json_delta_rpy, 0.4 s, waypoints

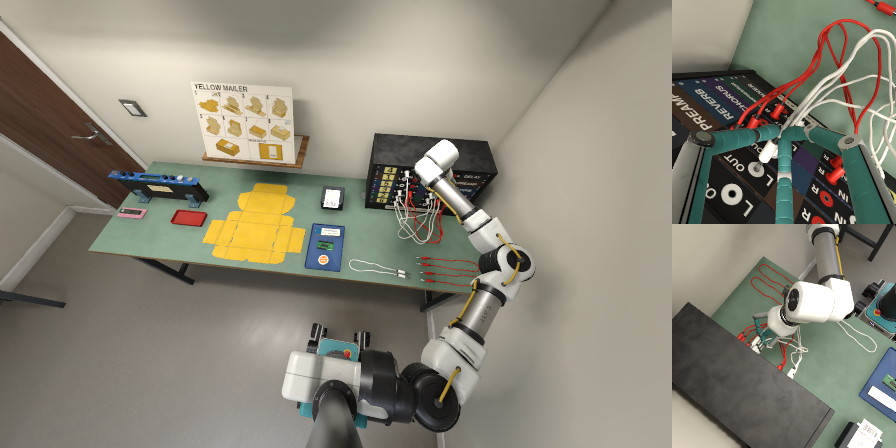R 751 -338 1082, 25 -33 -91, -4 94 -35, 1, tips 0 -12 200, 3 1 200, -4 3 201. Base. Camera 78 3 1860, 50 8 -86, 16 -99 0

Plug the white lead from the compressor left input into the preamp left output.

{"arm": {"position": {"x": 7.1, "y": 0.4, "z": -0.3}, "grip": 0.06, "thumb": {"thumb_x": 0.0, "thumb_y": 14.4, "thumb_z": -4.8}, "index": {"index_x": -17.2, "index_y": -9.0, "index_z": -7.4}, "middle": {"middle_x": 18.4, "middle_y": -11.3, "middle_z": -8.4}}}
